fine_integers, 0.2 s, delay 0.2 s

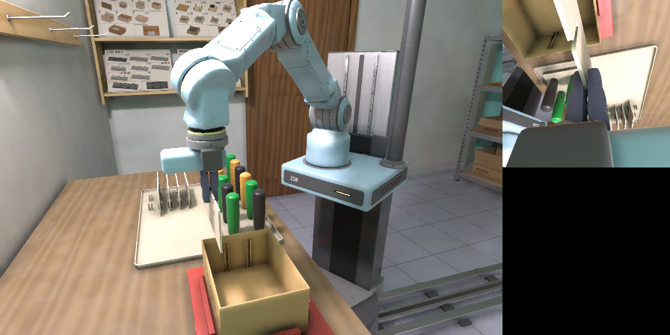R 681 129 197, 0 0 -100, 87 -50 0, 2. Camera 996 536 427, -68 -66 -33, -69 72 -2
68051,12943,19685,27185,15708,-46,222

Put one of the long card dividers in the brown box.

69627,20370,17629,27181,15713,-13,0
